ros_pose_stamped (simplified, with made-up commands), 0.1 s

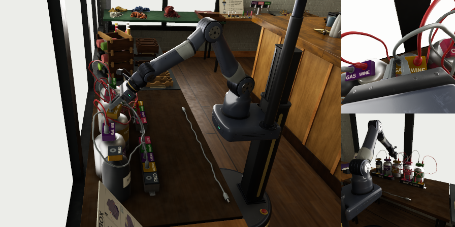R 722 108 261, 71 0 -71, 0 -100 1, 16. Base. Camera 698 1295 891, -18 -85 -49, -98 17 6
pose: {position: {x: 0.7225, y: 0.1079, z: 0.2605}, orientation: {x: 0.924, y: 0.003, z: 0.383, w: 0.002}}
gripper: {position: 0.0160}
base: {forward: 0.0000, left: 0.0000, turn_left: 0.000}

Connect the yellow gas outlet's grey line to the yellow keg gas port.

pose: {position: {x: 0.7222, y: 0.1086, z: 0.2567}, orientation: {x: 0.925, y: 0.004, z: 0.380, w: 0.001}}
gripper: {position: 0.0000}
base: {forward: -0.0001, left: 0.0001, turn_left: 0.000}
